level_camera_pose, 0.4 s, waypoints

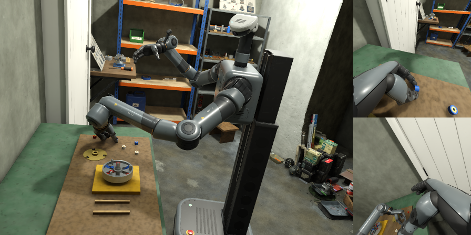R -116 297 1468, -2 38 -92, -100 5 4, 96, tips 17 -13 122, 29 106 124, 6 107 125, -18 107 121. L -205 619 1154, 52 81 28, 66 -18 -73, 3, tips 16 -32 124, 25 -59 125, 6 -44 69, -13 -41 61. Camera 648, 5 38 92, 99 -13 0
R471574617498538408400505504096t500500500i500500500m500500500r500500500 L449655538552581528566482427003t500500500i500500500m500500500r500500500

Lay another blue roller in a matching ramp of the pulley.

L449655538552581527566482427008t500503500i500496500m500500501
